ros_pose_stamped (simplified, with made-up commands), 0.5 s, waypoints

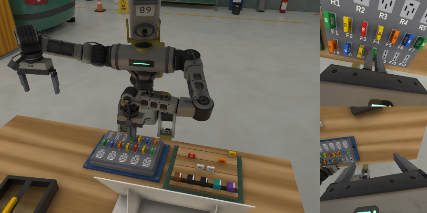R 399 -330 315, 0 0 -100, 0 -100 0, 110. L 328 -9 62, 1 0 -100, -11 -99 0, 8. Base. Camera 1177 208 790, -83 -9 -55, -12 99 1
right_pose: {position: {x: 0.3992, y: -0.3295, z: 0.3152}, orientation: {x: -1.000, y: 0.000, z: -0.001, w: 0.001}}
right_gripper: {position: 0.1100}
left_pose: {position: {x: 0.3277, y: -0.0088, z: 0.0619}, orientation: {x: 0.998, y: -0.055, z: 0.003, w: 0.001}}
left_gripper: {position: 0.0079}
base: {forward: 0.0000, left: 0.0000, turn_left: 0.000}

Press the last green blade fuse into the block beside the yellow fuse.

right_pose: {position: {x: 0.3998, y: -0.3297, z: 0.3150}, orientation: {x: -1.000, y: 0.000, z: 0.000, w: 0.001}}
left_pose: {position: {x: 0.3277, y: -0.0089, z: 0.0500}, orientation: {x: 0.999, y: -0.054, z: 0.002, w: 0.001}}
left_gripper: {position: 0.0000}
